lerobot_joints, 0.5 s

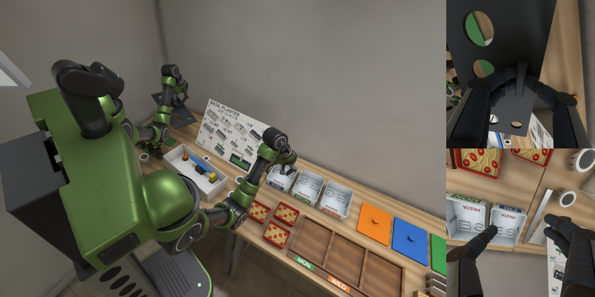R joints -8 35 110 -28 -114 -136, 622 -168 205, 9 16 -98, -63 77 7, 73, tips 0 -46 146, 12 45 147, -12 44 147. L joints 38 44 93 18 -108 144, 562 586 206, -13 12 -98, 99 -9 -14, 8, tips 0 13 144, 12 -12 147, -12 -12 146. Torso joints 578. Base. Camera 10 -481 976, 47 53 -71, 77 -64 2
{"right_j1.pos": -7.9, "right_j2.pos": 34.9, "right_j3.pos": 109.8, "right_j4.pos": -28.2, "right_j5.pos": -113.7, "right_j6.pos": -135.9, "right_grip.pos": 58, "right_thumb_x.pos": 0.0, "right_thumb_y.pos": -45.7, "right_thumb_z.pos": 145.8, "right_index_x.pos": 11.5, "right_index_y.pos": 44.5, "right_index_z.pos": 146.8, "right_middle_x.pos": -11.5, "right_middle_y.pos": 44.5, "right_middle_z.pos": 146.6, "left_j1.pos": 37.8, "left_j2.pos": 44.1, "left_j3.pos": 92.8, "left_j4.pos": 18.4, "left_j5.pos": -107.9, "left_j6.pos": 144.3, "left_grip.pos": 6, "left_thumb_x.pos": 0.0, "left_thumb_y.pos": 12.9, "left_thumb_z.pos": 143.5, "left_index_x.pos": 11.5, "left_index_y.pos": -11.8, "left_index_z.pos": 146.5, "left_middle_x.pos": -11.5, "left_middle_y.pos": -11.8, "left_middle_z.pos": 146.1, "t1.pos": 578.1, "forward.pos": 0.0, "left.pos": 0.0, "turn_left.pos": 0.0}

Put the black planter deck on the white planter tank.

{"right_j1.pos": -7.7, "right_j2.pos": 34.8, "right_j3.pos": 109.9, "right_j4.pos": -28.0, "right_j5.pos": -113.7, "right_j6.pos": -136.0, "right_grip.pos": 58, "right_thumb_x.pos": 0.0, "right_thumb_y.pos": -46.0, "right_thumb_z.pos": 145.8, "right_index_x.pos": 11.5, "right_index_y.pos": 44.9, "right_index_z.pos": 146.8, "right_middle_x.pos": -11.5, "right_middle_y.pos": 44.8, "right_middle_z.pos": 146.6, "left_j1.pos": 37.6, "left_j2.pos": 44.2, "left_j3.pos": 93.0, "left_j4.pos": 18.2, "left_j5.pos": -108.2, "left_j6.pos": 144.4, "left_grip.pos": 0, "left_thumb_x.pos": 0.0, "left_thumb_y.pos": -11.1, "left_thumb_z.pos": 130.6, "left_index_x.pos": 11.5, "left_index_y.pos": 12.0, "left_index_z.pos": 134.6, "left_middle_x.pos": -11.5, "left_middle_y.pos": 10.1, "left_middle_z.pos": 134.1, "t1.pos": 578.2, "forward.pos": -43.4, "left.pos": -86.0, "turn_left.pos": -0.2}
